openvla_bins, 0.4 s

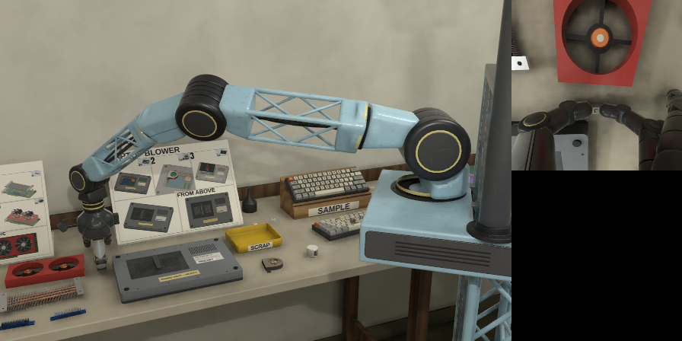R -455 272 1578, 0 93 37, -33 -35 88, 10, tips 0 -19 158, 30 118 162, 0 14 160, -30 117 164. Base. Camera 744, -2 -95 -31

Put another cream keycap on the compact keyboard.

128 124 127 128 128 128 10 128 128 128 128 126 129 128 128 128 128 124 131 128 128 128
